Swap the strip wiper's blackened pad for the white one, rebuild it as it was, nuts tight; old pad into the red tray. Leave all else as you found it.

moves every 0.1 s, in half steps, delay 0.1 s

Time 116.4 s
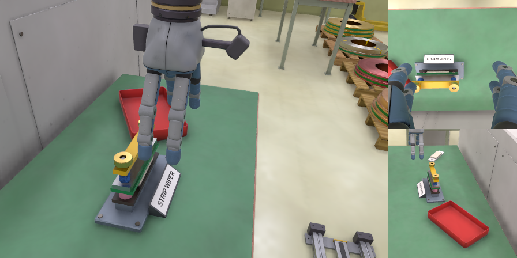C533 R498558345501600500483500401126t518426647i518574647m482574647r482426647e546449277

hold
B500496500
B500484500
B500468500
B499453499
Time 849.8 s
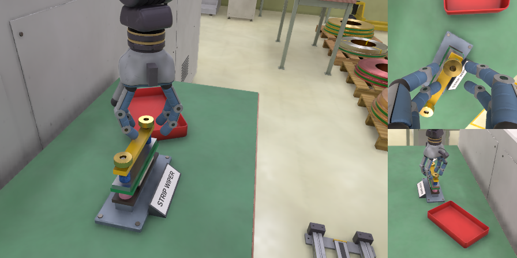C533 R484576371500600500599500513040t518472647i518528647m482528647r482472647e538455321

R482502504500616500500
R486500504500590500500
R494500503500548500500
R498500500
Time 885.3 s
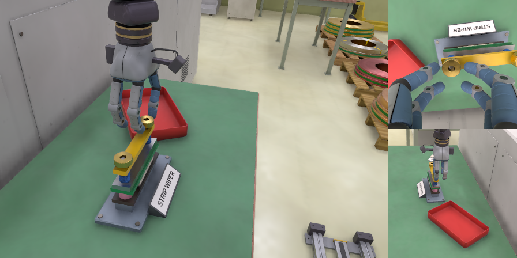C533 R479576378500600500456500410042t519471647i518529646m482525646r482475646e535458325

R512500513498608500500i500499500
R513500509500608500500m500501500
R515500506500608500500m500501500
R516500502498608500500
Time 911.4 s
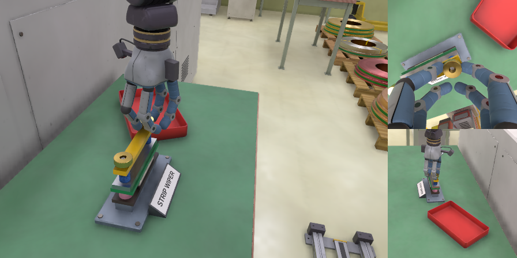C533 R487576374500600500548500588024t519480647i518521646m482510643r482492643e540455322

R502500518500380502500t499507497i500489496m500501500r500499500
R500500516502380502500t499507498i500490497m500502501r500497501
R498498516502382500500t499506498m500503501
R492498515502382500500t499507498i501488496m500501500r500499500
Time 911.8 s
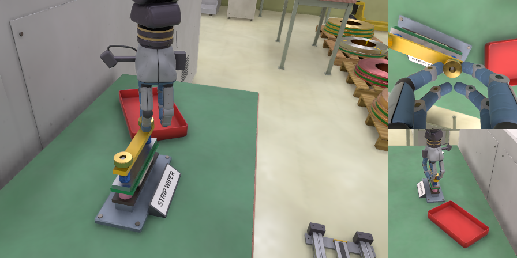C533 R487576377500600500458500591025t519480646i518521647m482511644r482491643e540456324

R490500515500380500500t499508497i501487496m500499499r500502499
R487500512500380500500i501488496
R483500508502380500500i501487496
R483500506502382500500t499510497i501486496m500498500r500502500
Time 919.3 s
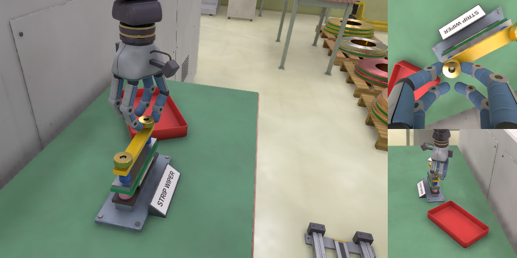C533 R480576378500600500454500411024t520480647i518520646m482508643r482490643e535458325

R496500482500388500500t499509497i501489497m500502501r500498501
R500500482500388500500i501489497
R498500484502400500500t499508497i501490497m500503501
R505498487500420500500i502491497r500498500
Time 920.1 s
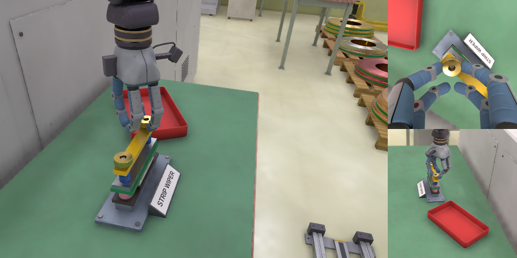C533 R480576373500600500558500418024t519480647i518520647m482510643r482489643e536457322

Rt499513495i502483494
R500500500500502500500t500506498i501492498m500499500r500501500
R500500500500508500500t500499500i500501500m500503501r500497501
R498500502500520500500m500504501
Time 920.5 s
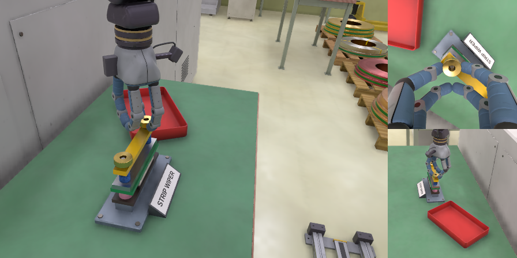C533 R480576373500600500557500418024t519479647i518520647m482507642r482492642e536457322

R496500504500534500500t500499500i500501500r500496501
R497500508500558500500i500501500m500503500r500497500
R497500512498588500500t500499500i500501500m500503500r500497500
R500500516498608500500t500495499i500505499m500506500r500494500
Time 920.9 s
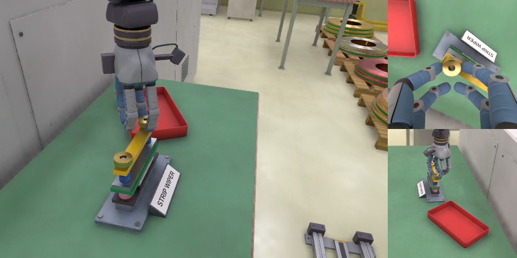C533 R479576374500600500529500404029t519477647i518522647m482510643r482488643e535457323

R500500518500614500500t500492499i500506499m500513502r500488502
R504500518500616500500t500494500i500505500m500514503r500487503
R508502515500616500500t500498500m500512503r500489503
R512502513498616500500t500501500
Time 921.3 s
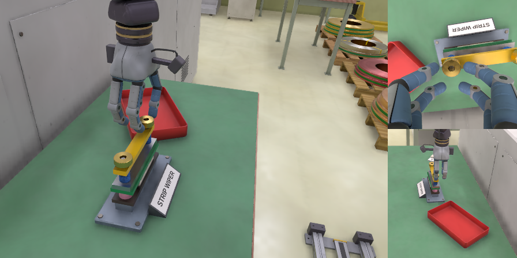C533 R479576378500600500460500408040t519471646i518527646m482520645r482479645e535458325

R513500511498616500500i500501500
R515500508498616500500
R517500506500616500500m500501500r500499500
R518500502500616498500
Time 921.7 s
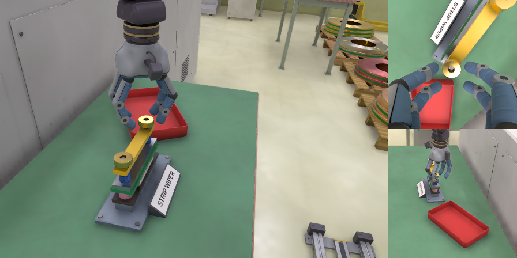C533 R482576380500600500406500466040t519471646i518528647m482527646r482473646e536458326

R518500498498616498500
R515500494498616500500
R515500492500616500500
R513500488500616500500
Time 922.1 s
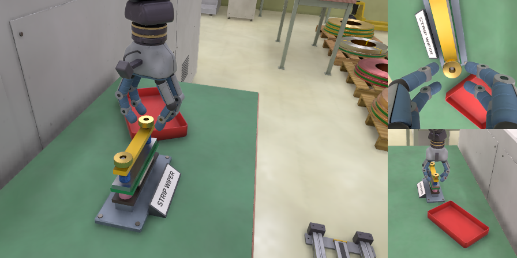C533 R485576380500600500411500545041t519471646i518528647m482528646r482472646e538457325

R511500487500616500500
R508500483498616500500
R504500483498616500500
R500500484498616500500
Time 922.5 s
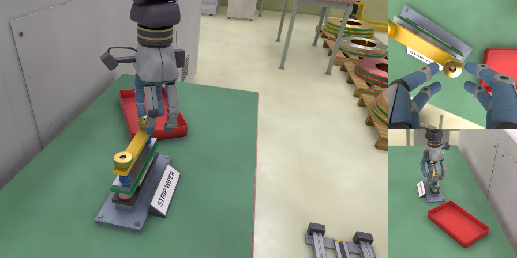C533 R488576376500600500481500598041t519471646i518528647m482528646r482472646e540455323

R496500482500616498500
R494500483500616498500
R490500485498616500500
R488500487498616502500
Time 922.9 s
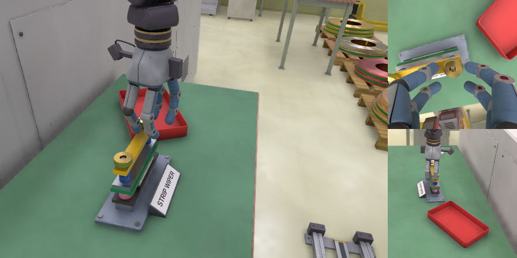C533 R487576373500600500550499587041t519471646i518528647m482528646r482472646e540455321

R485500490500616500500
R483500494500616498500
R482502498498616500500
R482502500498616500500
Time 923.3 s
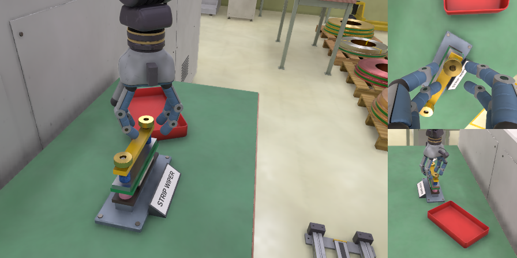C533 R484576371500600500599500514041t519471646i518528647m482528646r482472646e538455321

R484500504498616500500
R486500504500592500500
R494500503500548500500
R498500500
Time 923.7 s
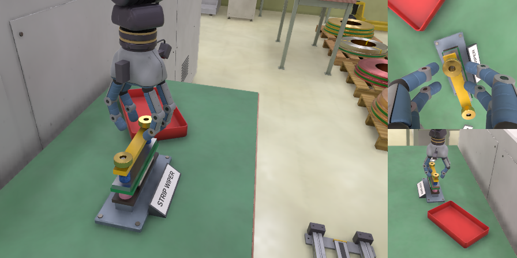C533 R481576372500600500584501446041t519471646i518528647m482528646r482472646e537456321

hold
R500500500500500500500
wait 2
Rt500503500i500497500m500497500r500503500
Rt500506500i500493500m500494500r500506500
Rt500509500i500495500m500496500r500504500
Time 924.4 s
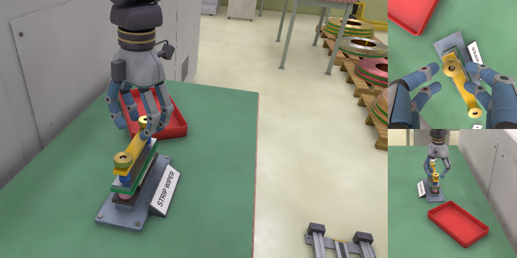C533 R481576372500600500583500445040t519472646i518528647m482527646r482473646e537456322

Rt500504500i500495500m500496500r500504500
Rt500504500i500495500m500496500r500504500
Rt500499500m500496500r500504500
Rt500501500i500499500m500500501r500500501
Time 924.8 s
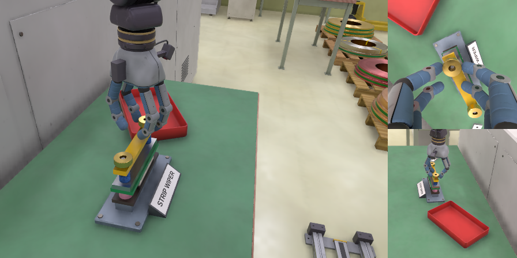C533 R481576372500600500583500445027t519478647i518522647m482521646r482479646e537456322

Rt500505498i500493497m500495498r500505498
Rt500510497i500487495m500489496r500511496
Rt500512496i500483494m500485494r500515494
R500500500500494500500
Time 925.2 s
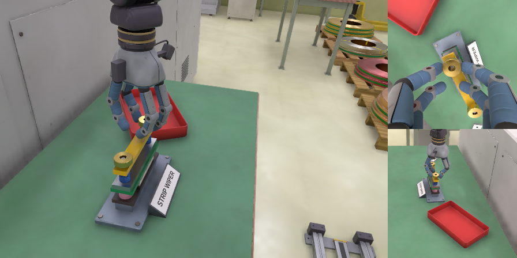C533 R481576372500600500583500445025t519479646i518520646m482514644r482486644e537456322

R502500500500486500500t500513496i500483494m500493498r500507498
R504500498500470500500
R508498497500450500500
R512500497502426500500
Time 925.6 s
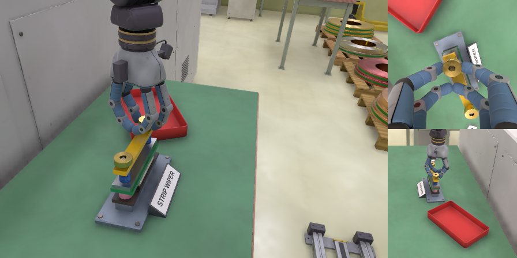C533 R481576372500600500591500457024t519480646i518520646m482507642r482493642e537456321

R516500498502402500500
R516500500502388500500t499510496i500485495m500500501r500500501
R516500502500382500500m500501500r500499500
R517498506500380500500t499509497i500487496m500501500r500499500
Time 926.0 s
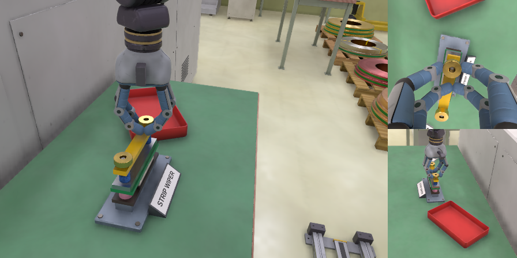C533 R484576372500600500599500514024t519480646i518520646m482507642r482493642e539455321

R513498511500380500500m500502500r500498500
R512500513502382500500m500501500r500499500
R508500515502382502500i501485495m500499500r500501500
R508500515500380500500t499510497i501484495
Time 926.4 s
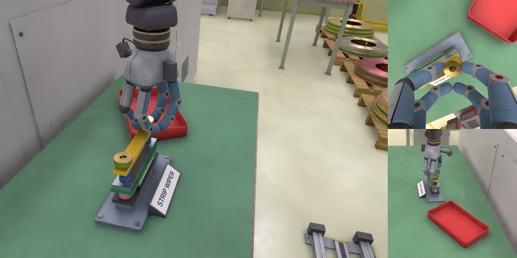C533 R487576374500600501548500588024t519480646i518521647m482509642r482491642e540455322

R502500518500380500500i501483494
R498500518500380500500t499509497i501484495
R498500516502380500500t499508497i501487495m500501500r500499500
R492500515502380500500t499507497i501488496m500503501r500497501
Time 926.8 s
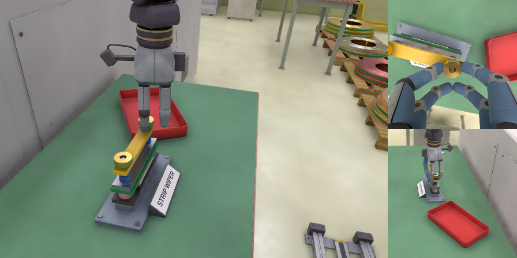C533 R487576377500600500468500595024t519480647i518521647m482508642r482492642e540456324

R489500513502380500500t499507498i501489497m500504501r500496501
R487500512500382500500i501490497
R485500508500382500500t500510497i501486495m500499499r500502499
R483500506502380500500t500511496i501484494m500495498r500505498
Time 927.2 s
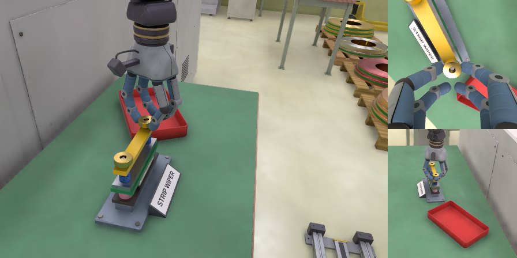C533 R485576380500600500409500540024t519480647i518520647m482511643r482489643e538457325

R482500500502380500500i501483494
R482498498502380502500t499511496i501484494
R482498498500382502500i501486495m500499500r500501500
R483500492500382500500t498510497i501487496m500501501r500499501
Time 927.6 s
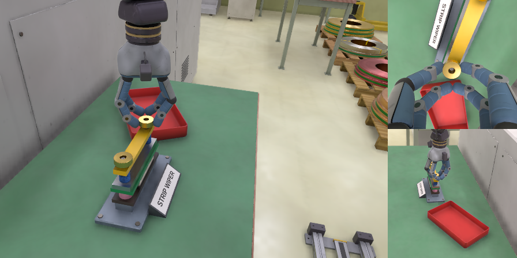C533 R482576379500600500408500460023t520480647i518519646m482507642r482493642e536458326

R485500490502382500500t498509497i501488497m500502501r500498501
R488500485502380500500t499508497i501491497m500504501r500496501
R490498485502380502500i501491497m500503501r500497501
R496500482500380502500i502491497
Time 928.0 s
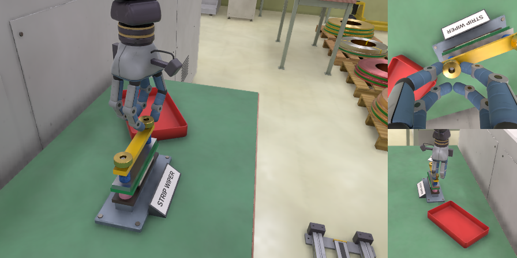C533 R479576377500600500468500405024t519479647i518520647m482510643r482490643e535458324

R502500480500382500500t499510497i502487496m500499500r500501500
R502500482500394500500t499512496i502484494m500495498r500505498
R502500486500416500500t499513496i502483494m500494498r500506498
R503500492500444500500i502484494
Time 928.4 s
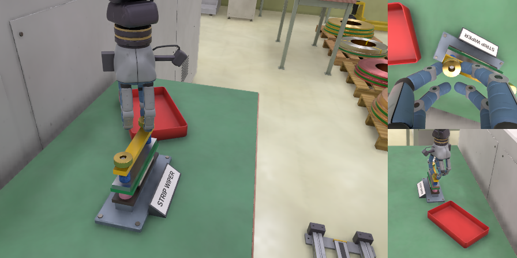C533 R479576374500600500536500407025t519479647i518520646m482509643r482491643e536457323

Rt500512496i502485495m500499500r500501500
R502500500500492500500t500510496i502488496m500501500r500498500
Rt500508497i502490497m500503501r500497501
Ri502491497m500505501r500496501
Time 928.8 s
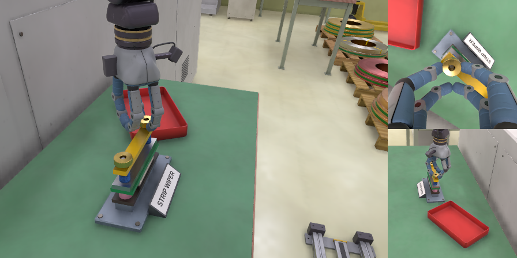C533 R479576373500600500558500419024t519480647i518520646m482508642r482492642e536457322

Ri502491497
R500500500500504500500t500504499i501495499m500501500r500499500
R500500500500508500500t500501500i500499500m500497499r500502499
R498500502500520500500t500499500i500501500m500497499r500502499
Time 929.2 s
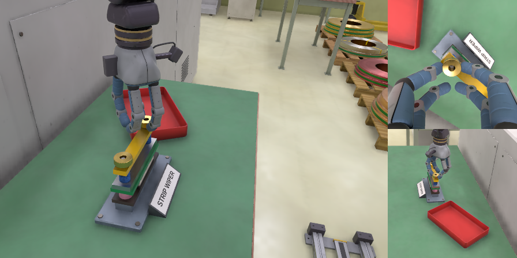C533 R479576373500600500556500417025t519479647i518520647m482511643r482489643e536457322

R498500504500534500500m500499500r500501500
R497500508500560500500t500499500i500501500r500499500
R498500514500588500500i500501500m500502500r500498500
R498500516498608500500t500496500i500505500m500506501r500494501
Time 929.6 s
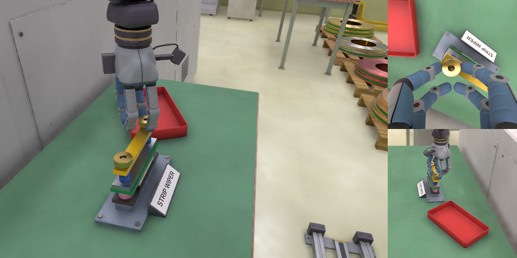C533 R479576374500600500528500404029t519477647i518521647m482509643r482490643e535457323

R500500518498616500500t500493499i500507499m500514502r500486502
R504500518500618500500t500495499i500506500m500515503r500485503
R508502517500618500500t500498500i500503500m500512503r500488503
R512500513500616500500m500507502r500493502
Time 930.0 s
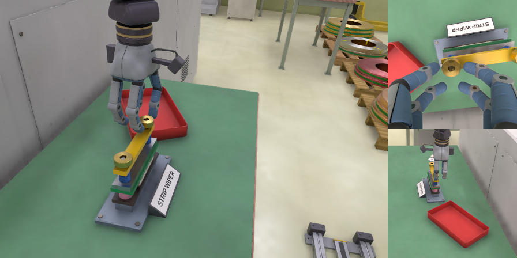C533 R479576378500600500459500409040t519471646i518527646m482520645r482480644e535458325

R513500511498616500500m500504501r500496501
R517500508498618500500
R517502506498618500500
R518500502498618498500
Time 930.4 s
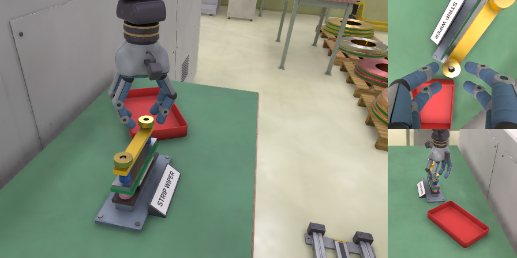C533 R482576380500600500403500478040t519472647i518528646m482527646r482473646e537458326

R518500498500616498500
R517500494500616500500
R515500490500616500500
R513500488498618500500
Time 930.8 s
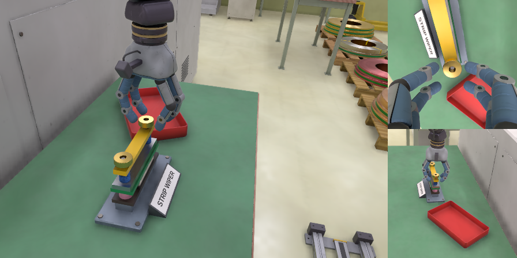C533 R486576379500600500417500556040t519472647i518528646m482527646r482472646e539457325

R508500485498618500500
R507500487500594500500
R503500494500548500500
R500500498500514500500
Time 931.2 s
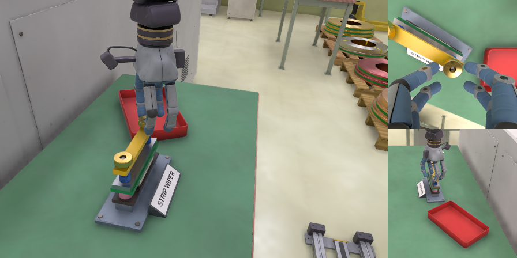C533 R488576377500600500470500595040t519472647i518528646m482527646r482472646e540456323

R500500500
hold
Rt499504499i500497500m500497500r500503500
Rt499506499i500495500m500495500r500506500
Rt500506500r500504500
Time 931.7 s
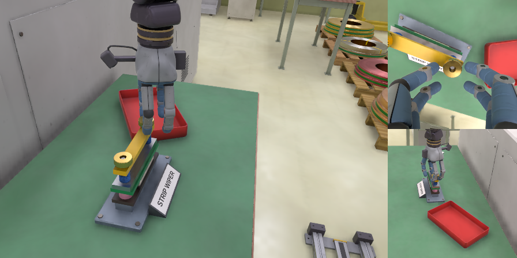C533 R488576377500600500476500597037t518473647i518527646m482526646r482473646e540455323

Rt500504500i500495500m500495500r500504500
Rt500504500i500495500m500495500r500504500
Rt500504500i500495500r500504500
Rt500501500i500498500m500499500r500501500
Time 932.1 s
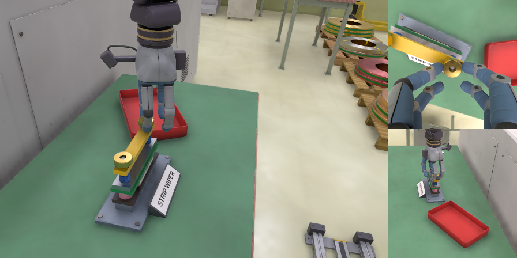C533 R488576377500600500476500597027t518479646i518522647m482520646r482479646e540455323

Rt500504498i500492497m500494498r500506498
Rt500509497i500486495m500488496r500511496
Rt500511496i500483494m500485495r500514495
R500500500500494500500m500489496
